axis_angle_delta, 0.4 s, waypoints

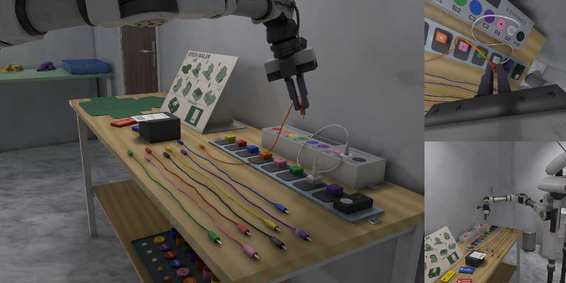R 926 36 192, 29 -13 -95, 78 -54 31, 10. Base. Camera 536 -773 368, 20 93 -30, 98 -21 0

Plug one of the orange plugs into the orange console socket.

position: 2.6 10.7 0.4; rotation: 0.71 -0.45 -0.54 26.3; gripper: 0.0
base: 0.0 0.0 0.0
